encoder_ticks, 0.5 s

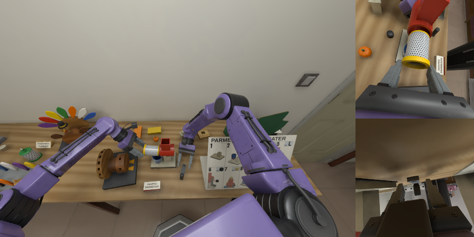R joints 104 16 12 82 34 -85 48, 380 -176 876, -66 48 -58, -59 -81 0, 52. L joints 72 28 99 76 -39 -95 144, 501 18 980, -35 -52 -78, -92 35 18, 59. Torso joints 829. Base. Camera 125 -31 1548, 65 -27 -71, -38 -92 0
3230,2233,2187,2977,2435,1077,2597,52,2873,2361,3174,2916,1610,973,3687,59,829,0,0,2048

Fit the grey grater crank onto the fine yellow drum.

3219,2231,2188,2967,2435,1081,2593,52,2872,2362,3175,2916,1611,972,3686,49,829,0,0,2048
